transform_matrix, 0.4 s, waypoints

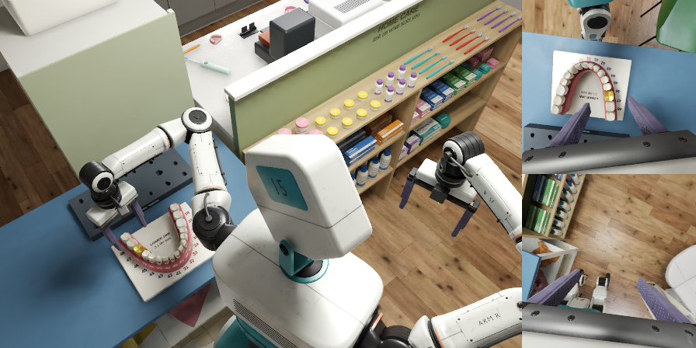R 412 -155 293, 0 0 -100, 0 -100 0, 128. L -46 506 166, 0 -6 -100, -100 -1 0, 83. Base. Camera -284 -199 1235, 47 40 -79, 61 -79 -4
right matrix: 1.000 0.000 0.000 0.412 0.000 -1.000 -0.001 -0.155 0.000 0.001 -1.000 0.293; gripper: 0.128
left matrix: 0.006 -1.000 0.000 -0.046 -0.998 -0.006 -0.060 0.506 0.060 0.001 -0.998 0.166; gripper: 0.083
base: 0.000 0.000 0.000

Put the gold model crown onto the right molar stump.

right matrix: 1.000 0.000 0.000 0.413 0.000 -1.000 0.000 -0.155 0.000 0.000 -1.000 0.293
left matrix: 0.006 -1.000 0.002 -0.044 -1.000 -0.006 -0.002 0.507 0.002 -0.002 -1.000 0.204; gripper: 0.090
